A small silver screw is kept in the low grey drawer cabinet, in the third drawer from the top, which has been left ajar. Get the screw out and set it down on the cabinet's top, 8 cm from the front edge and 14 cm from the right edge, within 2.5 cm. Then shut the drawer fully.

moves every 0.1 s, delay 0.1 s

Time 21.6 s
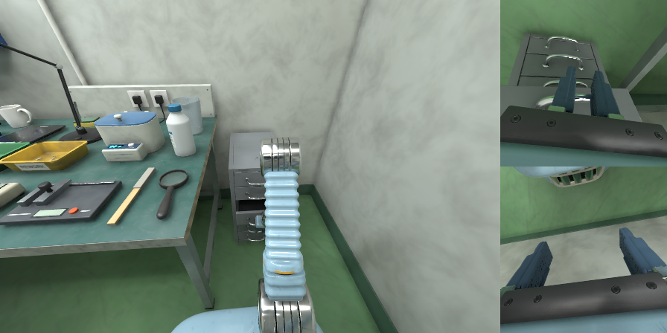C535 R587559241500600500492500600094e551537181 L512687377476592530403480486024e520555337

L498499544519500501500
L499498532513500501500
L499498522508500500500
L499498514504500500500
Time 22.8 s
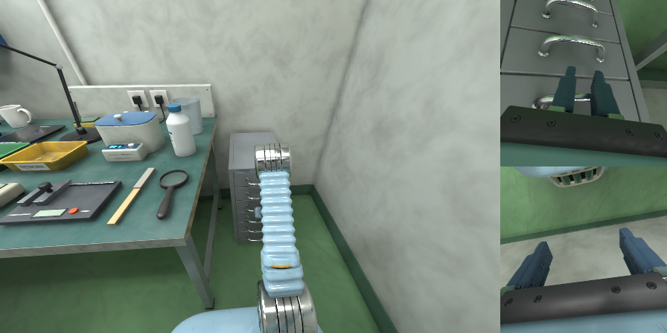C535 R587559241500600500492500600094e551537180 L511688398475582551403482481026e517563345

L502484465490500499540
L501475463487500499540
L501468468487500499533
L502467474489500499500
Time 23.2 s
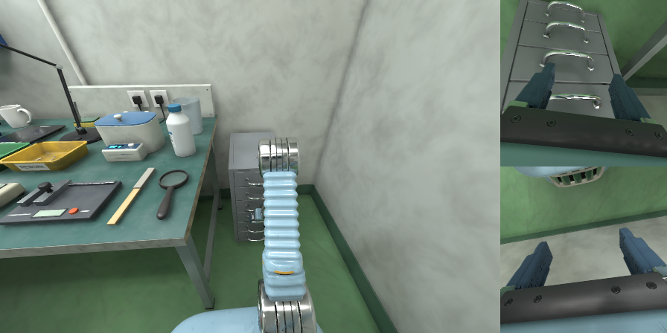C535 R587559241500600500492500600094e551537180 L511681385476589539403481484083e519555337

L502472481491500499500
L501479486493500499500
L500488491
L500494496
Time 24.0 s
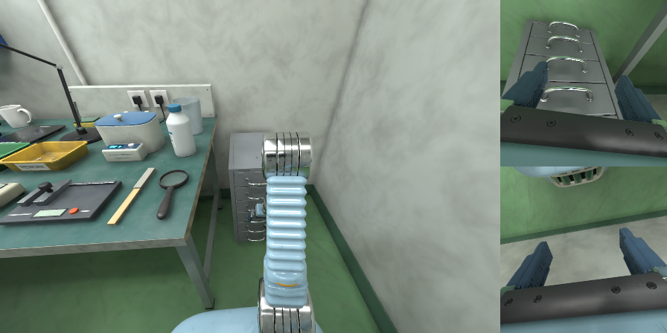C535 R587559241500600500492500600094e551537181 L512671378477593529403480486094e520546324

hold
hold
hold
hold
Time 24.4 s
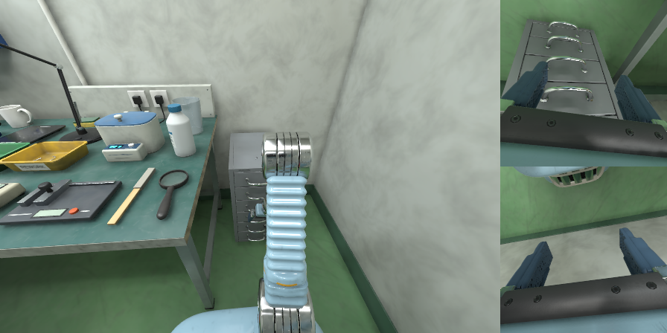C535 R587559241500600500492500600094e551537181 L512671378477593529403480486094e520546324

hold
hold
hold
hold
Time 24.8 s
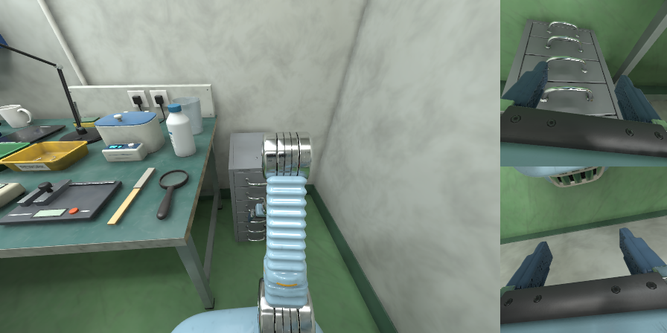C535 R587559241500600500492500600094e551537181 L512671378477593529403480486094e520546324

done
